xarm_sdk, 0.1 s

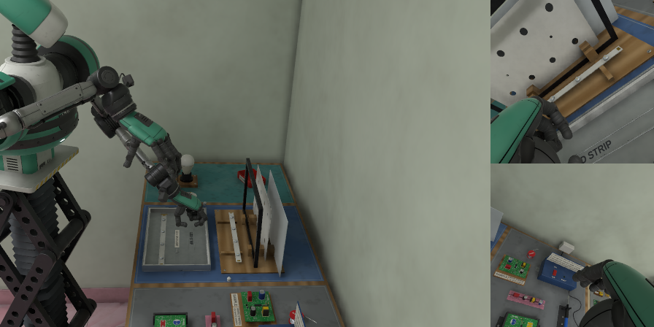R 424 -221 471, 0 0 -100, 100 0 0, 96, tips 15 -12 123, 21 106 124, 4 106 125, -13 107 122, -28 104 102. L 416 192 50, 3 2 -100, -95 -30 -4, 11, tips 17 -28 106, 18 -65 108, 6 -43 74, -10 -40 66, -21 -39 59. Base. Camera 779 -1264 1015, -12 89 -43, 98 17 7
right.set_servo_cartesian([423.5, -221.1, 471.4, -179.9, 0.1, 90.0])
right.set_gripper_position(850)
right.move_thumb(15.0, -12.0, 123.1)
right.move_index(21.1, 105.6, 124.2)
right.move_middle(4.0, 106.3, 125.3)
right.move_ring(-12.5, 106.7, 121.6)
right.move_little(-28.1, 104.4, 102.2)
left.set_servo_cartesian([416.4, 192.0, 49.6, -177.9, 0.7, -72.4])
left.set_gripper_position(99)
left.move_thumb(17.3, -28.2, 106.3)
left.move_index(17.7, -65.4, 108.0)
left.move_middle(6.4, -43.3, 74.3)
left.move_ring(-9.6, -39.9, 65.8)
left.move_little(-21.3, -39.3, 59.4)
base.move(0.0, 0.0, 0.0)

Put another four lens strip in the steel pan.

right.set_servo_cartesian([423.4, -221.1, 471.3, -179.9, 0.1, 90.0])
left.set_servo_cartesian([461.0, 206.2, 46.2, -177.8, 0.6, -72.4])
left.set_gripper_position(91)
left.move_thumb(17.3, -28.1, 106.1)
left.move_index(17.3, -65.3, 107.9)
left.move_middle(6.3, -43.8, 73.6)
left.move_little(-20.7, -39.5, 58.7)
base.move(0.0, 0.1, 0.0)
